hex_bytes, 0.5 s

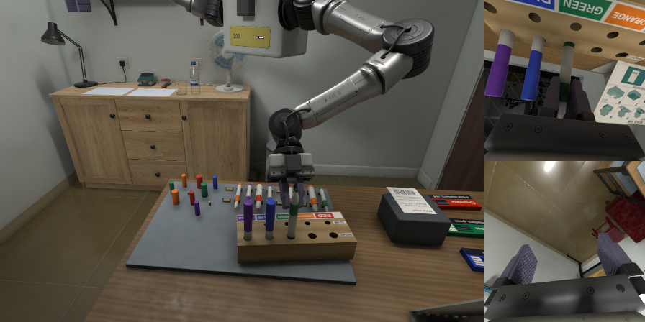R -532 -26 1027, 0 100 0, 71 0 -71, 94. L 107 352 478, 3 70 -71, 100 0 5, 17. Camera 1279, 0 47 88, 100 0 0

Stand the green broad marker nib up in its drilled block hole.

8007FF8008008008000009547FF953800800800DA5
